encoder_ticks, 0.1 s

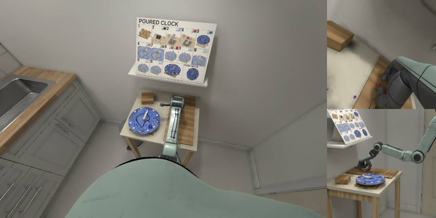R joints 28 19 87 -2 -67 3, 653 -288 27, 3 -2 -100, 86 -51 3, 8, tips 22 37 128, 24 76 131, 8 52 89, -13 48 80. Torso joints 710. Base. Head -17 53. Camera 101 -22 822, 58 -18 -80, -30 -96 0
2365,2269,3035,2026,1283,2084,8,22,37,128,24,76,131,8,52,89,-13,48,80,710,0,0,2048,1853,2648

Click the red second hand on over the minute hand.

2364,2266,3023,2025,1300,2086,8,22,37,128,24,76,131,8,53,89,-13,48,79,710,0,0,2048,1853,2648
